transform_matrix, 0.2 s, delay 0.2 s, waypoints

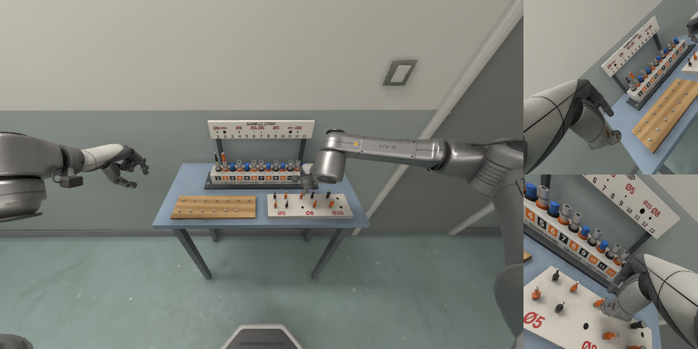R 605 -163 75, 2 0 -100, 100 1 2, 10, tips 16 32 134, 16 69 136, 7 47 80, -11 43 71. L 506 362 230, 20 -7 -98, -92 33 -21, 18, tips 15 -27 134, 17 -75 136, 7 -47 80, -11 -44 71. Base. Head 0 43. Camera 137 1 594, 72 0 -69, 0 -100 0
right matrix: -0.008 1.000 0.016 0.605 1.000 0.008 -0.001 -0.163 -0.001 0.016 -1.000 0.075; gripper: 0.010; thumb: 0.016 0.032 0.134; index: 0.016 0.069 0.136; middle: 0.007 0.047 0.080; ring: -0.011 0.043 0.071
left matrix: -0.332 -0.923 0.195 0.506 -0.943 0.325 -0.066 0.362 -0.003 -0.206 -0.979 0.230; gripper: 0.018; thumb: 0.015 -0.027 0.134; index: 0.017 -0.075 0.136; middle: 0.007 -0.047 0.080; ring: -0.011 -0.044 0.071
base: 0.000 0.000 0.000
head: 0.000 0.758

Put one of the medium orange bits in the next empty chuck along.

right matrix: -0.007 1.000 0.017 0.605 1.000 0.007 0.000 -0.163 0.000 0.017 -1.000 0.034; gripper: 0.003; thumb: 0.016 0.036 0.134; index: 0.017 0.063 0.136; middle: 0.007 0.047 0.081
left matrix: -0.332 -0.923 0.195 0.507 -0.943 0.325 -0.066 0.363 -0.003 -0.206 -0.979 0.230; index: 0.017 -0.074 0.136; middle: 0.006 -0.048 0.079
head: -0.001 0.756
